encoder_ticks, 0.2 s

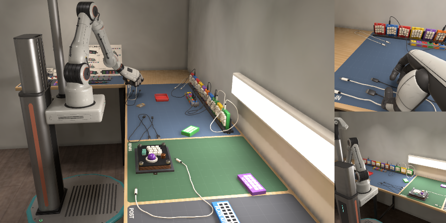R joints -67 21 126 89 -33 4, 373 522 68, 6 50 -86, 99 -12 0, 11, tips 24 44 155, 25 90 156, 9 62 105, -14 57 94, -30 56 84. Torso joints 498. Base. Camera 350 -1652 659, 12 93 -35, 99 -12 1
1280,2288,3476,3060,1669,2095,11,24,44,155,25,90,156,9,62,105,-14,57,94,-30,56,84,498,0,0,2048

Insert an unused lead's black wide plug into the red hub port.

1269,2310,3480,3014,1658,2170,10,24,44,155,25,90,157,9,62,105,-14,57,94,-30,55,84,498,0,0,2048
